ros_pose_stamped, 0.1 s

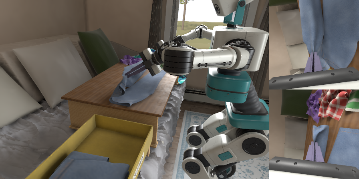R 554 -235 857, 83 2 -56, -56 -1 -83, 4. L 532 186 872, 82 2 -57, -57 3 -82, 4. Base. Camera 193 1060 1184, 30 -87 -39, -94 -33 2
right_pose: {position: {x: 0.5545, y: -0.2352, z: 0.8565}, orientation: {x: -0.631, y: 0.617, z: -0.329, w: 0.337}}
right_gripper: {position: 0.0039}
left_pose: {position: {x: 0.5319, y: 0.1856, z: 0.8719}, orientation: {x: -0.620, y: 0.632, z: -0.319, w: 0.339}}
left_gripper: {position: 0.0037}
base: {forward: 0.0000, left: 0.0000, turn_left: 0.000}

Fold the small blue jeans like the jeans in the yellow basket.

right_pose: {position: {x: 0.5393, y: -0.2368, z: 0.8474}, orientation: {x: -0.627, y: 0.617, z: -0.335, w: 0.338}}
right_gripper: {position: 0.0030}
left_pose: {position: {x: 0.5206, y: 0.1850, z: 0.8646}, orientation: {x: -0.615, y: 0.626, z: -0.330, w: 0.348}}
left_gripper: {position: 0.0010}
base: {forward: 0.0000, left: -0.0001, turn_left: 0.000}
